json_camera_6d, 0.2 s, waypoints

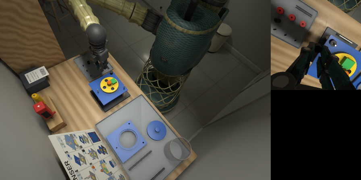R -188 -131 856, -9 46 88, 77 59 -23, 17. Camera 879, 9 -47 -88
{"arm": {"position": [-0.188, -0.131, 0.856], "rotation": [0.628, -0.662, 0.410, 0.773, 0.593, -0.226], "gripper": 0.017}}

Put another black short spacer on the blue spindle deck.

{"arm": {"position": [-0.152, -0.112, 0.822], "rotation": [0.561, -0.708, 0.429, 0.823, 0.530, -0.202], "gripper": 0.000}}
